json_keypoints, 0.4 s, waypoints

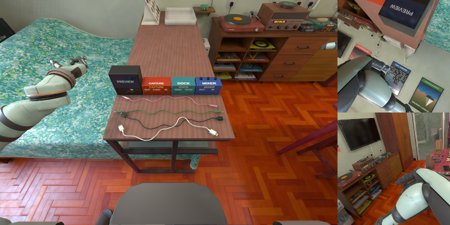R 403 -396 431, 85 16 -51, 20 -98 2, 61, tips 13 -11 103, 13 89 104, 5 37 63. L 536 352 312, 75 65 11, -65 71 27, 61, tips 13 11 103, 13 -89 104, 5 -37 63. Base. Head 0 49. Camera 113 0 571, 59 0 -81, 0 -100 0
{"right": {"points": [301.6, -415.9, 492.1, 395.1, -356.6, 430.7, 411.2, -435.8, 432.0], "thumb": [12.7, -10.6, 103.2], "index": [13.2, 88.8, 103.9], "middle": [4.7, 36.8, 62.9]}, "left": {"points": [445.6, 273.9, 298.9, 509.9, 380.3, 322.8, 562.3, 322.9, 300.8], "thumb": [12.8, 10.6, 103.2], "index": [13.1, -88.9, 103.9], "middle": [4.7, -36.8, 62.8]}, "base": [0.0, 0.0, 0.000], "head": [-0.002, 0.853]}

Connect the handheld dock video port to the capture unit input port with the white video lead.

{"right": {"points": [301.7, -416.0, 492.1, 395.2, -356.7, 430.7, 411.3, -436.1, 431.9], "thumb": [12.6, -10.3, 103.3], "index": [13.7, 89.0, 104.3], "middle": [4.7, 36.1, 63.2]}, "left": {"points": [422.4, 282.5, 294.5, 493.7, 386.4, 282.8, 542.2, 323.0, 289.8], "thumb": [12.7, 10.3, 103.3], "index": [13.2, -89.1, 104.1], "middle": [4.8, -36.0, 63.2]}, "base": [0.1, 0.0, 0.000]}
